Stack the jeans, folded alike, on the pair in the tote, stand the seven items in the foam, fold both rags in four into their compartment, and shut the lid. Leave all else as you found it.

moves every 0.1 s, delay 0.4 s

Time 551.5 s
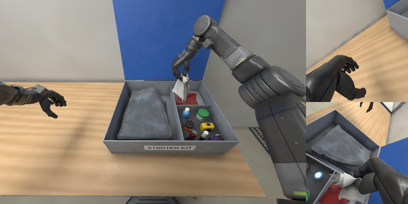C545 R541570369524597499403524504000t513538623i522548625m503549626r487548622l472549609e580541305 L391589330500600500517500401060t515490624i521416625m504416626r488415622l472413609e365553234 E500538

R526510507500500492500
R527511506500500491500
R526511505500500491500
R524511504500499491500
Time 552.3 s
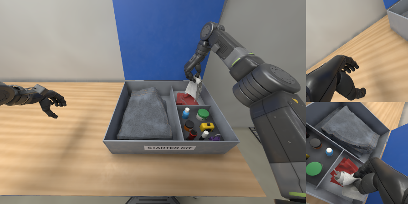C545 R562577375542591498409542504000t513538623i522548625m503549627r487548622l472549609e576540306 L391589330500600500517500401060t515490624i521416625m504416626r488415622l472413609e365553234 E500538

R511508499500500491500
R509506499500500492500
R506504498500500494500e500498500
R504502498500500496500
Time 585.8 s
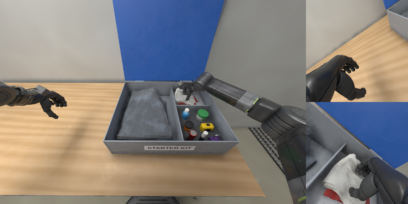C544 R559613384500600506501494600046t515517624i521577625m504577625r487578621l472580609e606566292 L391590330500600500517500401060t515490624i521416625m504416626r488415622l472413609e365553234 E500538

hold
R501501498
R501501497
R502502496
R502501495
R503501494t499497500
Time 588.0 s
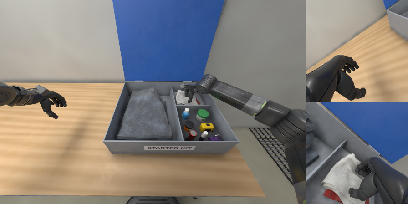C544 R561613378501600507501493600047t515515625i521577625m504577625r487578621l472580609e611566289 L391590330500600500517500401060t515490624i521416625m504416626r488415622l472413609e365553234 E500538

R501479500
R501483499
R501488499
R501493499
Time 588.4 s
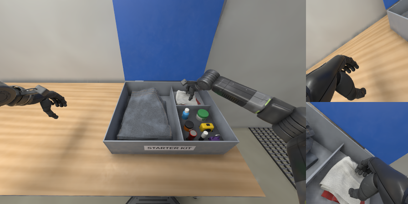C544 R561606378501600507501493600047t515515625i521577625m504577625r487578621l472580609e611563289 L391590330500600500517500401060t515490624i521416625m504416626r488415622l472413609e365553234 E500538

R501496499
hold
hold
hold
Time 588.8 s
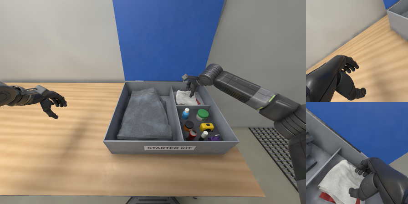C544 R561600378501600507501493600047t515516625i521577625m504577625r487578621l472580609e611561289 L391590330500600500517500401060t515490624i521416625m504416626r488415622l472413609e365553234 E500538

R500497499 L501496499
R500492499501500500500e499500499 L501491498e500494499
R501484499e496499497 L501484498e500487498
R501478498e494495497 L501478498501500500500e500481499
R501474498e493492498 L501474498e501480500
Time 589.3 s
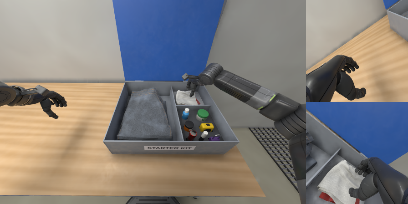C544 R561600378501600507501493600047t515516625i521577625m504577625r487578621l472580609e611561289 L391590330500600500517500401060t515490624i521416625m504416626r488415622l472413609e365553234 E500538

R501476499e493491498 L501475499e501481501
R501479499e494489498 L501478500e501482501
R501482499e495488497 L500482500e501483500
R501479500e495486497 L500479499e501481500
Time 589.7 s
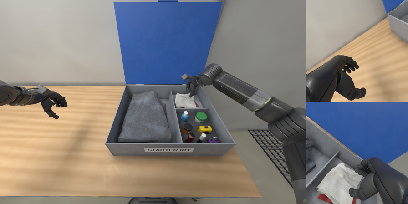C543 R561599381501600508500492600047t515516625i521577625m504577625r487578621l472580609e610566291 L391589333500600501517500401060t515490624i521416625m504416626r488415622l472413609e365554236 E500538

R501479499e494486498 L501478499e501481500
R501478499e494486498 L501477499e501480501
R501478499e495485498 L501478499e501480501
R501480499e495485498 L501479499e501481500
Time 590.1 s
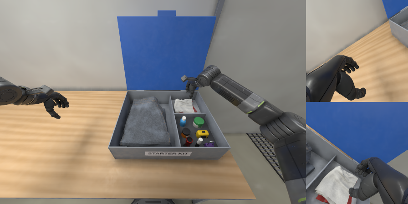C542 R561599384501600508501492600047t515516625i521577625m504577625r487578621l472580609e607570294 L391589336501600501517501401060t515490624i521416625m504416626r488415622l472413609e365555240 E500538

R501479499e495484498 L501478499e501480501
R501479499e495484498 L501478499e501479501
R501477499e494484499 L501476500e501478501
R501477499e494486500 L501476499e501479502
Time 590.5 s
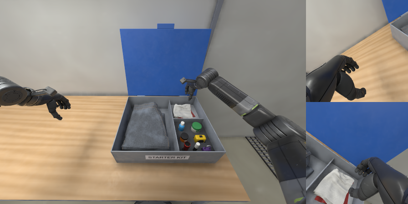C540 R561600387501600508501492600047t515516625i521577625m504577625r487578621l472580609e605572296 L391590339501600501517500401060t515490624i521416625m504416626r488415622l472413609e365556243 E500538

R501478500e494488500 L501478499e501482501
R501483499e494490500 L501482499e500484501
R501488499e494493499 L501487499e500485500
R501494498e494500499
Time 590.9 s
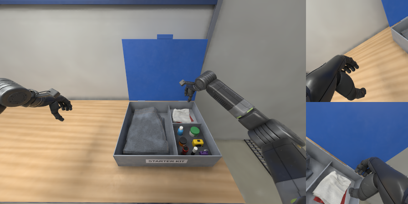C539 R561601389501600508501492600047t515516625i521577625m504577625r487578621l472580609e603577297 L391591342500600500517500401060t515490624i521416625m504416626r488415622l472413609e365559245 E500538

L502497498
hold
hold
hold
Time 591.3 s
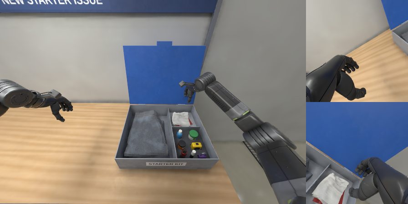C539 R561603390501600508501492600047t515516625i521577625m504577625r487578621l472580609e600581298 L391593342501600500517500401060t515490624i521416625m504416626r488415622l472413609e366560246 E500538

hold
R499492500501500500500t500496500i500505500m500506500r500505500l500504500
R496485500503500501500t500490500i500511500m500511500r500511500l500511500
R492476500506500501500t500485500i500515500m500516500r500515500l500514498
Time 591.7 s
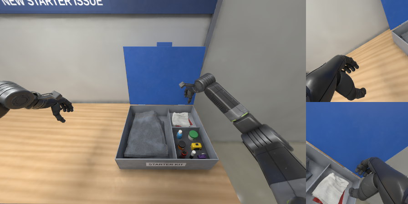C539 R561604390501600508501492600047t515516625i521577625m504577625r487578621l472580609e600582297 L391593342501600501517501401060t515490624i521416625m504416626r488415622l472413609e366559245 E500538

R489470500508499500500t500485500i500515500m500515500r500514500l500512497
R486463502510499500500l500507497
R484461504511499500500l500505498
R483459505511499501500
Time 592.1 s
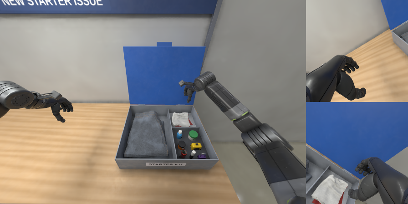C539 R560600390500599510501490599060t515510625i521585625m504585625r487585621l472588609e599581298 L391593342501600501517500401060t515490624i521416625m504416626r488415622l472413609e365559245 E500538

R483460506511499501500
R483460507511499501500
R482462507512499500500
R482463508512500500500
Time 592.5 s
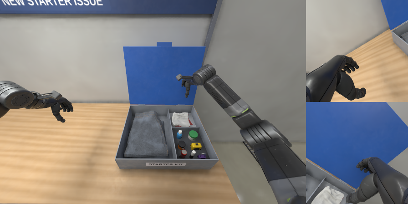C539 R553585393500597524499476597085t514497625i521597625m504597625r487596621l472597606e598579300 L391593342500600501517501401060t515490624i521416625m504416626r488415622l472413609e366559245 E500538

R481464508512499500500
R481465509511499501500e487487509
R481466510511499501500
R480467512511500500500
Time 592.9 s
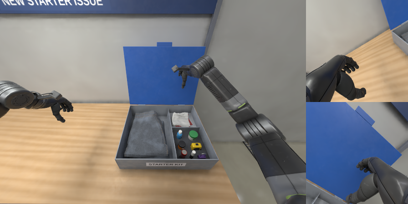C539 R546570396499592539498461592085t514497625i521597625m504597625r487597621l472598606e594574303 L391593342500600501517500401060t515490624i521416625m504416626r488415622l472413609e366559245 E500538

R480467513511500500500
R479468516511500500500
R479469518511500501500
R479471520511500501500
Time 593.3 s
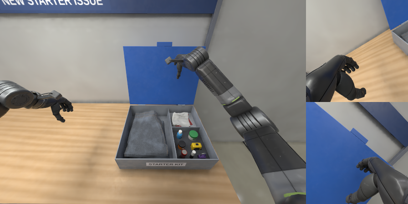C539 R538555401498585553498447585085t514497625i521597625m504597625r487597621l472598606e588569307 L391593342500600501517500401060t515490624i521416625m504416626r488415622l472413609e366559245 E500538

R479473520511500501500
R481475520511500500500
R483480517509500500500
R488485512507500500500
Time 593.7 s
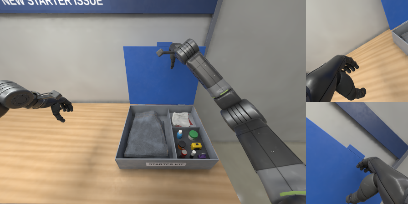C539 R528542409498576565498435576085t515497625i521597625m504597625r487597621l472598606e579564311 L392593342500600501517501401060t515490624i521416625m504416626r488415622l472413609e366559245 E500538

R493490508
R498493503502500501500
hold
R501499498501500500500
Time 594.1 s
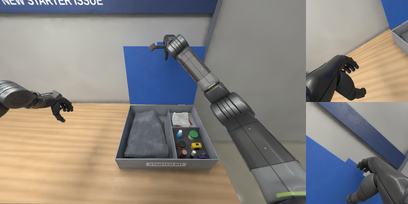C539 R520533418498567574498426567085t515497625i521597625m504597625r487597621l472598606e569559313 L392593342501600501517500401060t515490624i521416625m504416626r488415622l472413609e366559245 E500538

hold
hold
R501498502t500499500r500501500
R502497505
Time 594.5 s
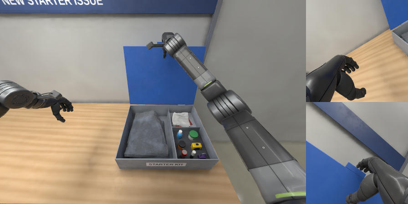C539 R519531419497565576498424565085t515497625i521597625m504597625r487597621l472598606e566557313 L392593342500600501517501401060t515490624i521416625m504416626r488415622l472413609e366559245 E500538

R502495508500501500500
R501494510
R501494512501501500500
R502496512501501500500
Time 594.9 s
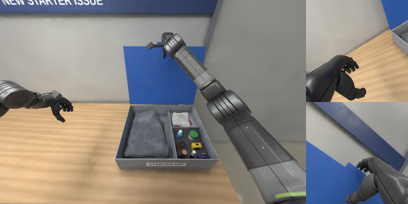C539 R519531420498565576498424565085t514497625i521597625m504597625r487597621l472598606e565557313 L392593342501600501517501401060t515490624i521416625m504416626r488415622l472413609e366559245 E500538

R502497512
R501498512500501500500
R501499513500502500500
R501499511e481481497
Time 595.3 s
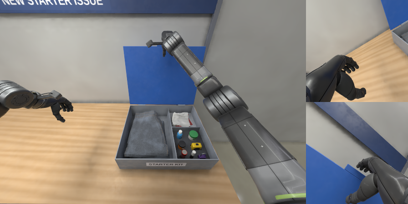C539 R519530425499564577499423564086t514496625i521597625m504597625r487597621l472598606e561553314 L392593342500600501517501401060t515490624i521416625m504416626r488415622l472413609e366559245 E500538

R501500508e486482497
R503499505
R502499502
hold
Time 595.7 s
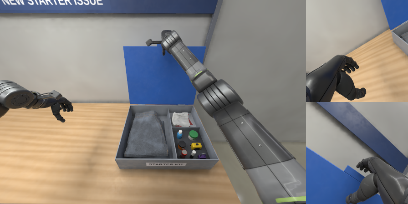C539 R519530431500564576500424564086t514496625i521597625m504597625r487597621l472598606e554548313 L392593342500600501517501401060t515490624i521416625m504416626r488415622l472413609e366559245 E500538

hold
hold
hold
R502499498
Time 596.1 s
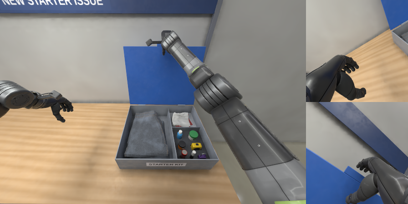C539 R519530434500564577500423564086t514496625i521597625m504597625r487597621l472598606e550542312 L392593342500600501517501401060t515490624i521416625m504416626r488415622l472413609e366559245 E500538

R503499497
hold
hold
R502499498
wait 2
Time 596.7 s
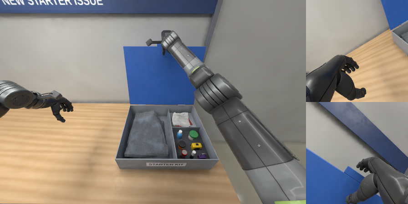C539 R519530434500564577500423564086t514496625i521597625m504597625r487597621l472598606e550542312 L392593342501600501517501401060t515490624i521416625m504416626r488415622l472413609e366559245 E500538

R502500498500501501500t501504500i500494500m500495500r501494500l500495502
R502502498t501510500i500489500m500489500r501488500l500490503
R501504499t500510500i500488500m500488500r500487500l500490503
R502505499t500510500i500488500m500488500r500487500l500491501
R502505499t500510500i500488500m500488500r500488500l500490500e502500500
R502506499t500510500i500501500m500488500r500500501l500488500e502500500
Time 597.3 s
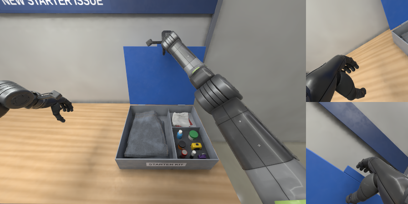C539 R520530433501564577501423564081t515498625i521594625m504594625r487594621l472595607e550543312 L392593342501600501517501401060t515490624i521416625m504416626r488415622l472413609e366559245 E500538

R502504499t500509500i500504500m500490500r500504500l500498500e501500499
R501506498t500509500r500506500l500501500e500502501
R501506499t500499500i500497500m500500499r500500499l500497501e501500499
R501505499t500501499i500493500m500499499r500499500l500496501e501501499
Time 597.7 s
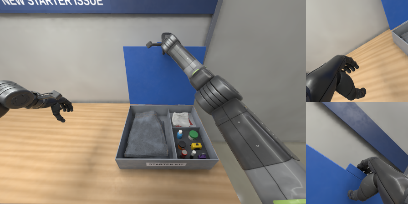C539 R520532434501564577501423564053t515511625i521579625m504579626r488579622l472582609e551544313 L392593342501600501517501401060t515490624i521416625m504416626r488415622l472413609e366559245 E500538

R502504498t500503499i500492500m500497499l500496501
Rr500499500
R502503498t500505499i500493499m500496499
R501502499r500499500
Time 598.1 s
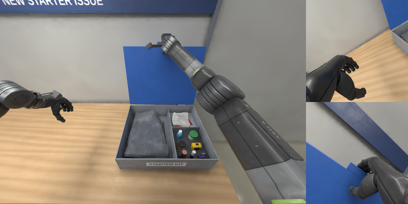C539 R520533434501564577500423564046t515518625i521583625m504575626r488584621l472586608e552544313 L392593342501600501517501401060t515490624i521416625m504416626r488415622l472413609e366559246 E500538

R501501499r500499500l500497501
R501501499i500495500
R502500498t500502500i500493500m500496500r500499500
R502499498t500502500m500496500r500499500l500498500
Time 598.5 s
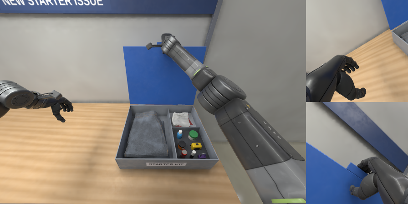C539 R520533433501564577501423564039t515522624i521580625m504573625r488583621l472585609e554544313 L392593342501600501517501401060t515490624i521416625m504416626r488415622l472413609e366559246 E500538

R501499498t500502500m500496500l500499500
R501498498t500503500i500495500m500497500r500499500l500499500
R501497497m500497500
Rt500504500i500495500r500499500
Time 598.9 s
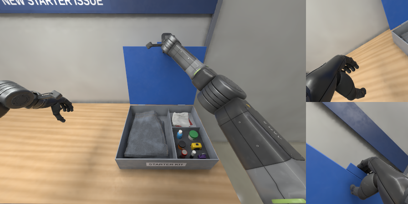C539 R520533433501564577501423564034t515524623i521576625m504570625r488582622l472584609e553544313 L392593342501600501517500401060t515490624i521416625m504416626r488415622l472413609e366559246 E500538

Rm500498500
Rt501505499i500495499m500498500r500499500
Rt500504499
Rt500502500i500497500
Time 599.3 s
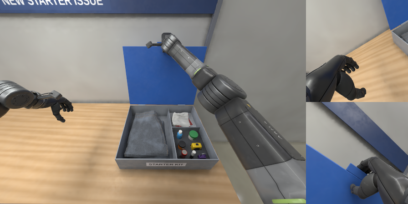C539 R520532433501564576501424564029t515525624i521573625m504566625r488581622l472583609e553543313 L392593342501600501517501401060t515490624i521416625m504416626r488415622l472413609e366559245 E500538

R501498498t500499500i500499500m500499500
R501498496
R501497494500499499500t500499500m500500501
R501497492
R501496491499500500500
R502496489498500500500t500499500m500499499
R501496488498500500500
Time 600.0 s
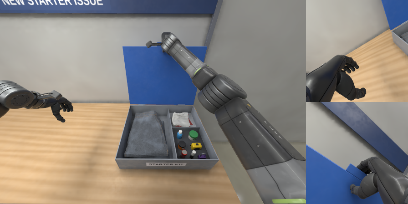C539 R519532433501565576501424565029t515524624i521572625m504565625r488580622l472583609e554543313 L392593342501600501517501401060t515490624i521416625m504416626r488415622l472413609e366559245 E500538

R502496487498500500500i500498500m500506499r500491500l500490500
R502496485497500500500t500503500i500496500m500502500r500495500l500495500
R502496482497500500500i500501500r500491500l500491500
R501496480497500500500l500502500
